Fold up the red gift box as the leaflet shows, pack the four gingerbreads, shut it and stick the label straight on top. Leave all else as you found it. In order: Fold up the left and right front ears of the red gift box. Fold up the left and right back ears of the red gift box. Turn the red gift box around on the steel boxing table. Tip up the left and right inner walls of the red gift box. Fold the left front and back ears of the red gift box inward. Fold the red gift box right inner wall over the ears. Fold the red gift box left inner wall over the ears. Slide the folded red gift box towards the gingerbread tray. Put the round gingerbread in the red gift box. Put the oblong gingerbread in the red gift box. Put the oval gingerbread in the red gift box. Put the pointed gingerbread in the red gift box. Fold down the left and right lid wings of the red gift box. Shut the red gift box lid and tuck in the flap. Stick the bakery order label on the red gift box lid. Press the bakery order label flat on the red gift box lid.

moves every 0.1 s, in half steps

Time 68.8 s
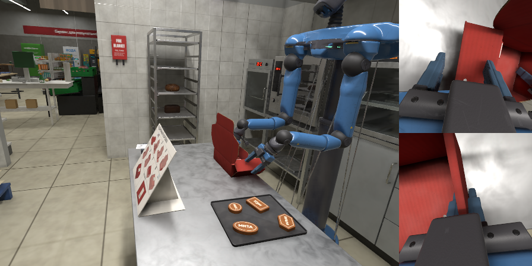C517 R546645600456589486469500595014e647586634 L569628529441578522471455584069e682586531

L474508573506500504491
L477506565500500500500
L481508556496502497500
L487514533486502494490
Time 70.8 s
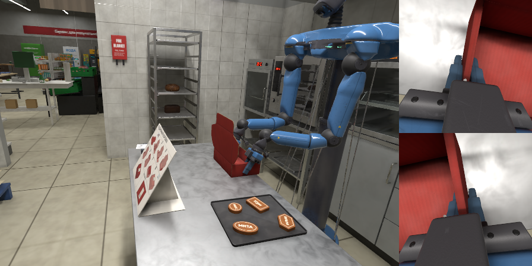C517 R546645600456589486469500595014e647586634 L566642540454587485468499595014e671585532

L501522497
L501522497
hold
hold
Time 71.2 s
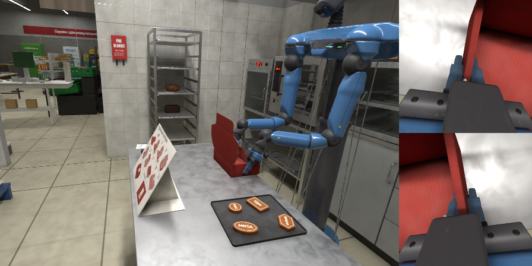C517 R546645600456589486469500595014e647586633 L566642539453587485468499595013e670585532

hold
hold
hold
L499526498499500498506
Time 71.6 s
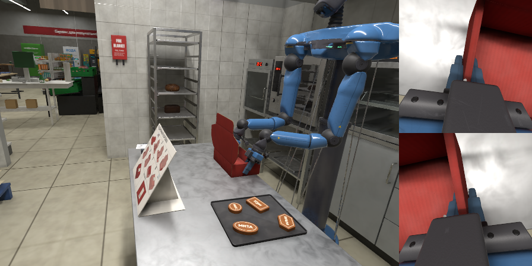C517 R546645600456589486469500595014e647586633 L566642539453587485468500595013e671585532

L499532498
L499534498
L500536500
hold
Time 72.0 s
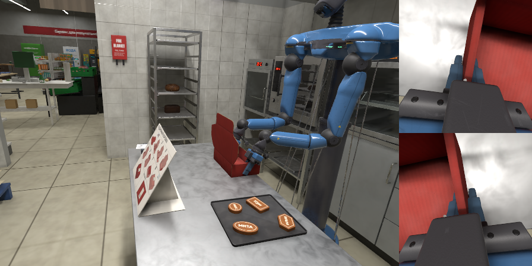C517 R546645600456589486469500595014e647586633 L566644539455588485468500595014e670585532

hold
hold
hold
hold
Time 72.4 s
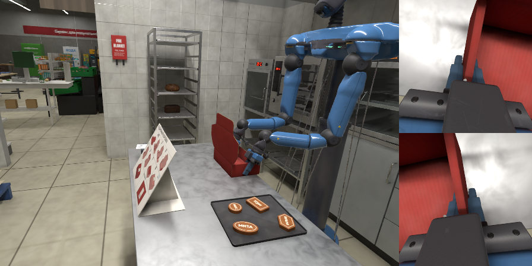C517 R546645600456589486469500595014e647586633 L566644540455588485468500595013e670585533

hold
hold
hold
L497528499499500503508
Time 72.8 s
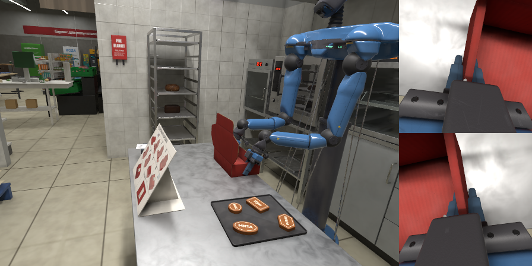C517 R546645600456589486469500595014e647586633 L566644540455588485468500595013e670585533

hold
L497528499
L497530499
L497530499499500503508
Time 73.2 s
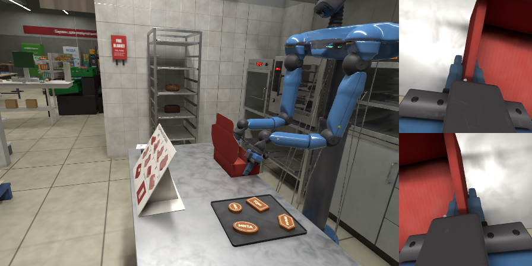C517 R546645600456589486469500595014e647586633 L566645540455588485468500595015e669585533

L496528497499500503510
L496528497497500504503
L496526497496500504497
hold
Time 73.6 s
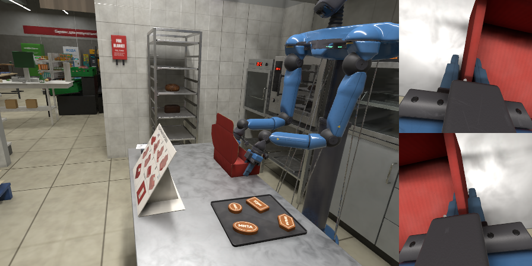C517 R546645600456589486469500595014e647586633 L566645540456589486469500595025e669585533

hold
L497526495496498506497
hold
hold
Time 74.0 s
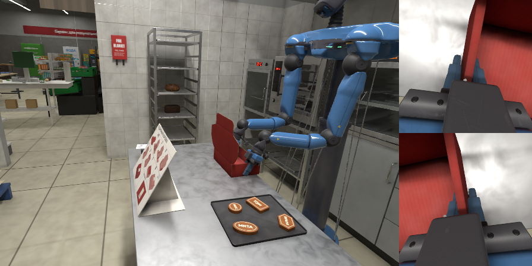C517 R546645600456589486469500595014e647586633 L566645540456589486469499595018e669585533

hold
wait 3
R494502496 L496514496
R491500496496498506500 L495502494496500504482
R491500496 L495500494
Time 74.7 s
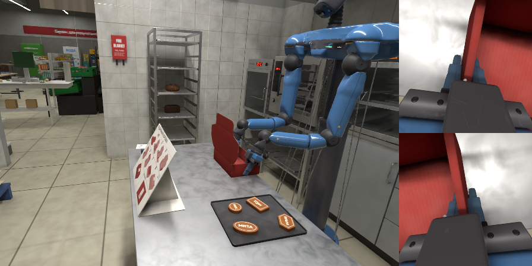C517 R546645600456589486469500595014e647586633 L566644540456589486469500595018e670585533

hold
hold
hold
hold
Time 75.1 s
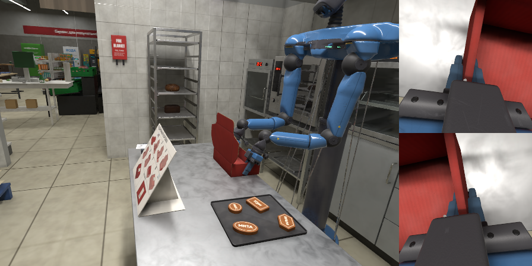C517 R546644600455588485469500595014e647586634 L565644539454588484468500595013e670585532

R496498493 L497502495
R490474471 L493478472
R484452445499498503500 L486456449
R481462427499498503500 L485466429502498499500
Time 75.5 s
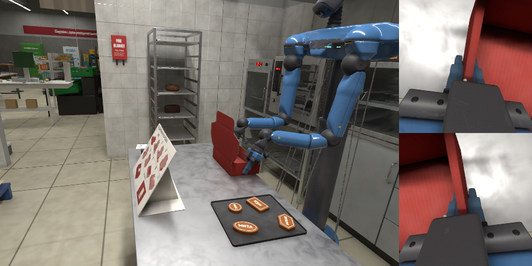C517 R544639594455588485468500595014e644586633 L564639533454587484468500595013e670585532

R479486417499498503500 L482488419
R477498413 L480498416
R476500411498498501500 L480500416499498498500
R479498412 L480500416
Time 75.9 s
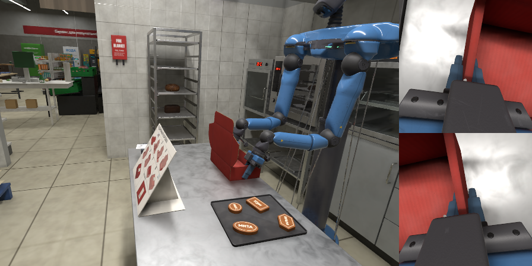C517 R539638575455588485467499595014e634585626 L560638515454587484467500595013e667585530

R479498412498498501500 L480500416499498498500
R479498412 L482500415
R481498418496498502500 L483498421500498500500
R488498450 L488498450
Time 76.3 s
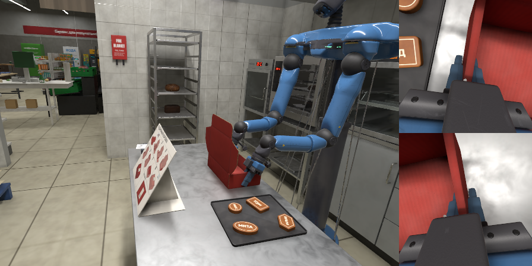C517 R534638556455588484467500594014e623581615 L556638496454587483466500594013e661584526

R496498484499498503500
hold
hold
hold
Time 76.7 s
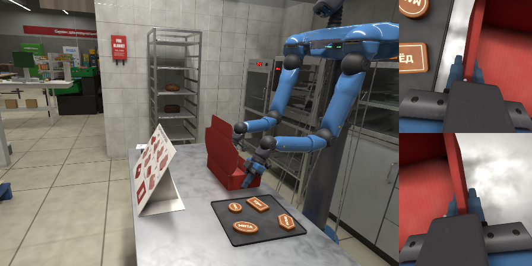C517 R534638554455588484466500594014e622580614 L556638494454587483466500594013e660583525

B504500499
B512500498
B520500496
B525499495
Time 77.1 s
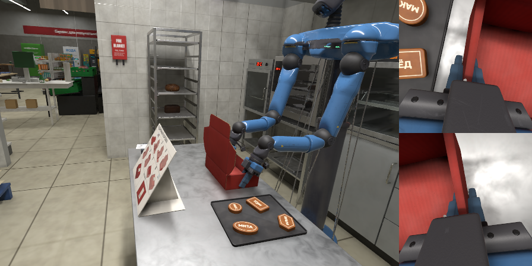C517 R530637554454587484467500594014e618581613 L551637494453587483467500594013e655584524

B528499494
B530499494
B529499494
B525500495
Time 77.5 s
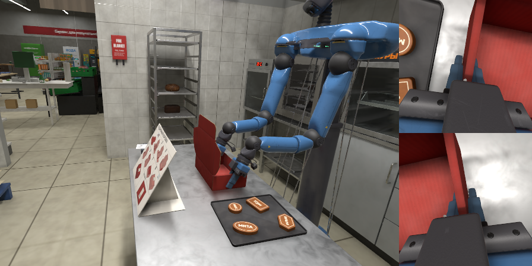C517 R516638553454588485469500595014e606581611 L536638493453587484469500595013e641583521

B518500496
B511500497
hold
hold
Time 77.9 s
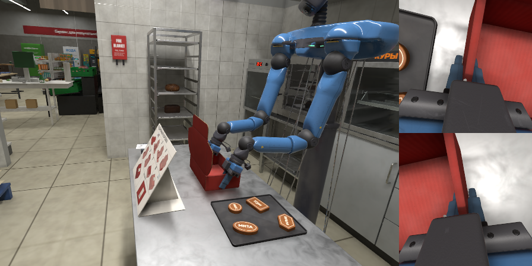C517 R510638553454588486469500595014e601581610 L530638492453587485469500595013e635583520

R505516502498500501500 L505516502 B500500500
R503536501 L503538501
R497534499 L497536499
R496522497499500503515 L497522499501500497515
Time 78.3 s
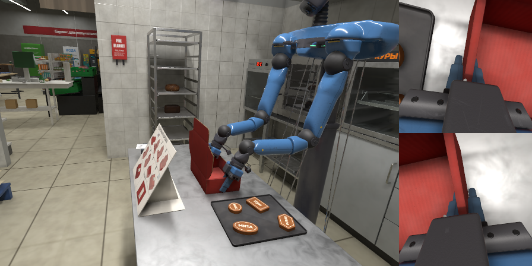C517 R511644553454588486470500595014e601580609 L530643492453587485469500595013e635583520

L500510500
hold
R502504499499500503500
hold
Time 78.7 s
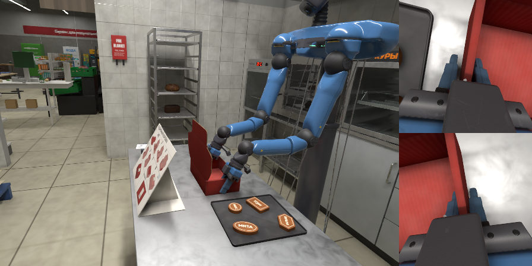C517 R511644553454588485470500595024e600580609 L530644493454588485470500595028e634583519

hold
R501504502 L499504498
R501494502 L499492498
R501476502 L499476498
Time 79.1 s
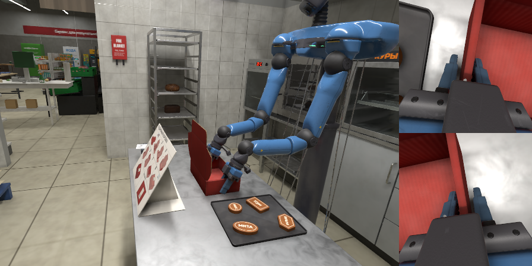C517 R511643553454588485470500595029e601580609 L530643492455588485470500595028e634583519

R500440500 L500444500500500500500
R501412502 L502416499502500495517
R499404512 L504408496503500487500
R493414526 L506416486504500482538
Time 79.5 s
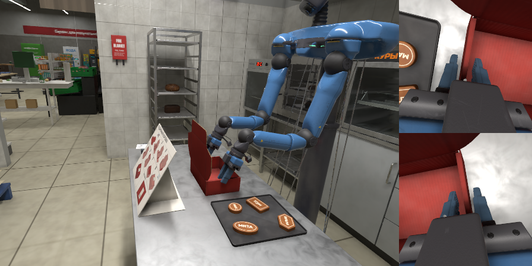C517 R511627554453587485470500595029e602581610 L531628492458590486469500595028e632583519

R483446555 L514444457508500480500
R475480584 L522474428507500479540
R472498597 L529492414507500479536
R473498589 L533498414505500479500
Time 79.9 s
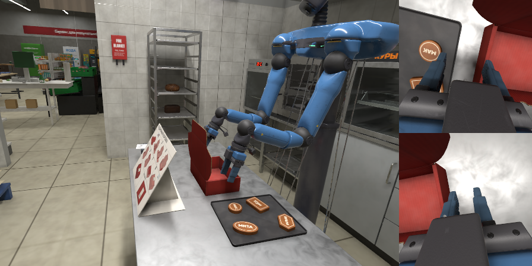C517 R506620570454587485470500595029e602582616 L535620479472596492470500595072e624580512

R485498555500500500500 L535504413505500479500
R496500518 L532512417507500479500
R501500502 L521542443507500479500
L510568470505500479500
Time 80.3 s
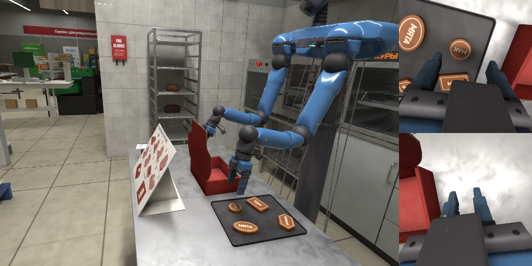C517 R504619577454587485469500595029e603582618 L542624462488599497470499595079e618575503

L504550491
hold
hold
hold
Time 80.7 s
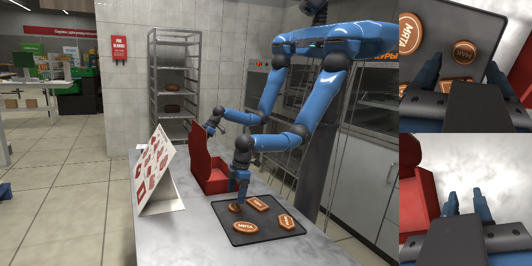C517 R504620577454587485470500595029e603582618 L542631461493600498470500595079e616574502

hold
hold
L501530497499500498491
L505556497
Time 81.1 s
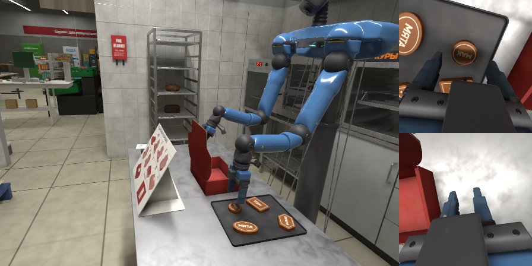C517 R504620577454587485470500595029e603582618 L542633460493600498470500595079e616574502

L504558500
L502548499
L502528499
hold
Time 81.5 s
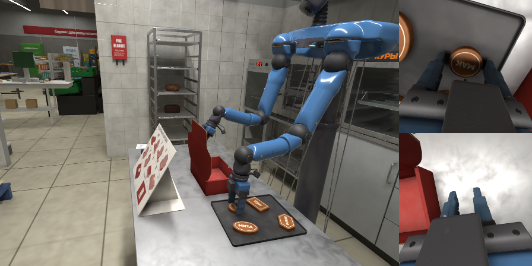C517 R504620577454587485470500595029e603582618 L543644460494600498470500595070e615573501

L500500500
L500498500500500500479
hold
hold
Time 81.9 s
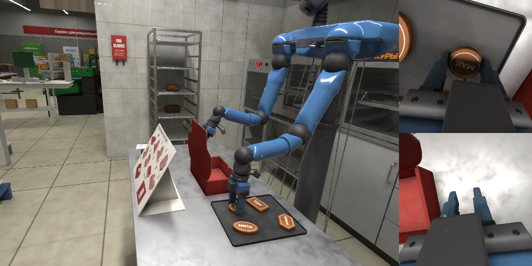C517 R504620577454587485470500595029e603582618 L543644460494600498470500595058e615573501

L500500500
hold
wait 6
L502456499
L501416502
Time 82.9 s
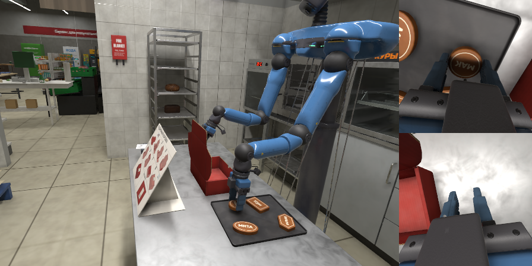C517 R504620577454587485470500595029e603582618 L543637460493600497470501595057e616574502

L500404513
L498412528
L493438553
L488464580
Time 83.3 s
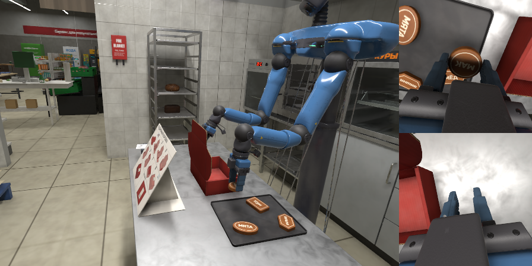C517 R504620577454587485470500595029e603582618 L542621469494600497470501595057e616575504

L486484594
L486494597
L486500597
L486500597
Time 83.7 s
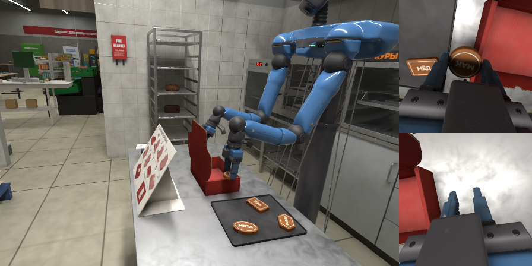C517 R504620577454587485470500595029e603582618 L538620490494600497470501595057e617577512

L486500594
L486500594
L485504595
L486514588
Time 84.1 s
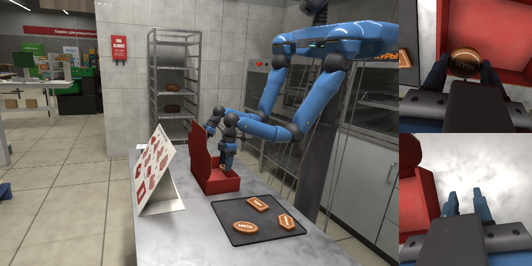C517 R504620577454587485470500595029e603582618 L535621511494600497470501595057e617577520

L492544560
L496568529
L500550509
L500516500
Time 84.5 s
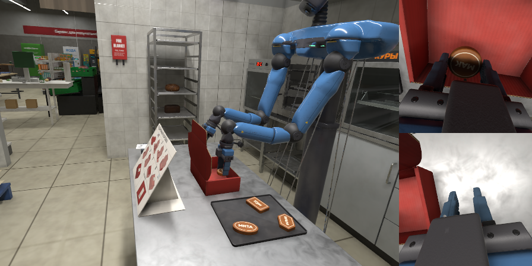C517 R504620577454587485470500595029e603582618 L534632517494600497470501595057e617578522

L502502499501500502500
L502500499
L500504500
L498534501
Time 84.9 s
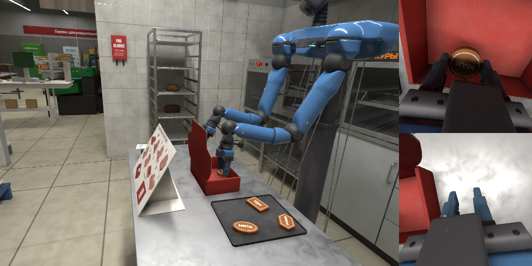C517 R504620577454587485470500595029e603582618 L534633517493600498470500595057e618578522

L496564502
L497558499
L499536498500500500510
L500516500500500500505
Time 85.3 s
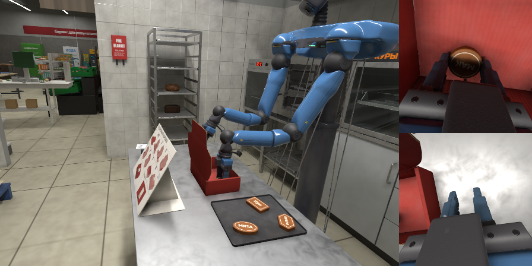C517 R504620577454587485470500595029e603582618 L533644517494600498470500595058e617577522

hold
hold
hold
hold
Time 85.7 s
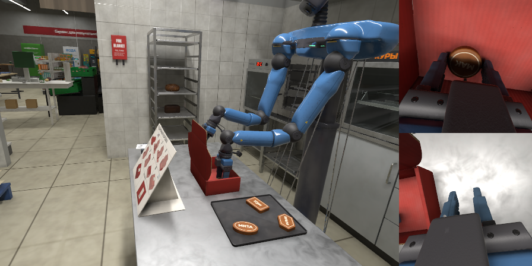C517 R504620577454587485470500595029e603582618 L533644517494600498470500595062e617577522

hold
hold
L502454499
L502410499
L503402496500508500503
